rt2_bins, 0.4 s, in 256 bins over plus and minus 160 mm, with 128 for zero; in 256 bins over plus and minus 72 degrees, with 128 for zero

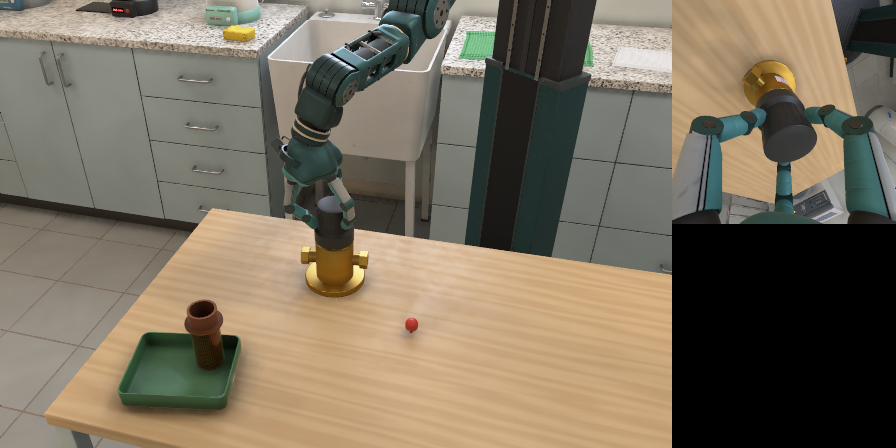R 611 180 1000, -25 12 -96, -88 40 27, 52, tips 0 -32 151, 30 17 152, -31 18 151. Base. Camera 1136 950 1603, -47 -68 -55, -82 58 -1

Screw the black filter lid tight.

0 126 127 129 128 128 66 192 128 127 129 128 128 128 128 128 128 128 128 128
